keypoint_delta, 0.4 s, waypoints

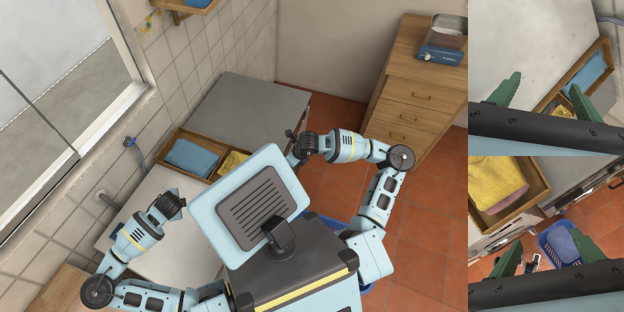R 139 1016 661, -23 94 24, 72 0 69, 80. L -319 985 479, -17 88 45, -13 -47 87, 80. Base. Camera 2023, -8 82 57, 100 10 0

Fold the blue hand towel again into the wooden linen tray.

done
